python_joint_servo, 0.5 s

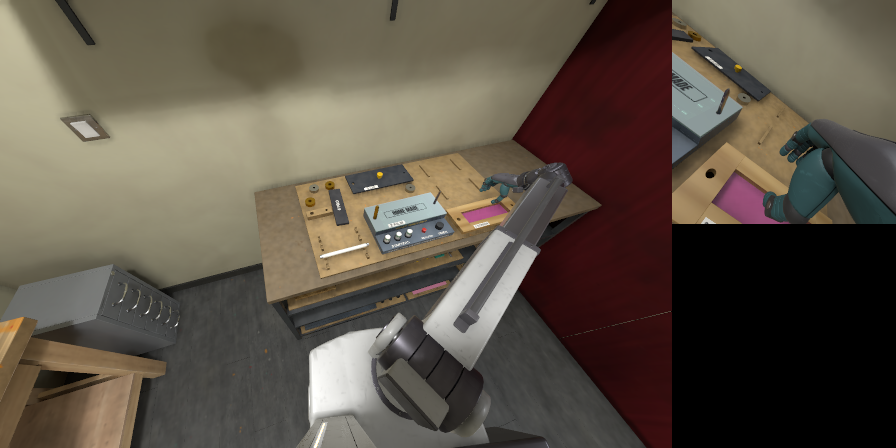R joints 52 90 253 38 -75 -68, 620 -528 990, 5 5 -100, 98 20 6, 52, tips 15 14 122, 21 81 123, 4 81 123, -12 82 120, -27 83 106. Torso joints 686. Base. Camera 27 162 1658, 60 -6 -80, -9 -100 0
arm.servo_j([0.900, 1.566, 0.253, 0.660, -1.302, -1.189])
arm.gripper.move(0.052)
arm.move_thumb(0.015, 0.014, 0.122)
arm.move_index(0.021, 0.081, 0.123)
arm.move_middle(0.004, 0.081, 0.123)
arm.move_ring(-0.012, 0.082, 0.120)
arm.move_little(-0.027, 0.083, 0.106)
torso.move(0.686)
base.move(0.000, 0.000, 0.000)

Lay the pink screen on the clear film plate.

arm.servo_j([0.973, 1.485, 0.297, 0.616, -1.270, -1.292])
arm.move_ring(-0.012, 0.083, 0.120)
arm.move_little(-0.027, 0.084, 0.106)
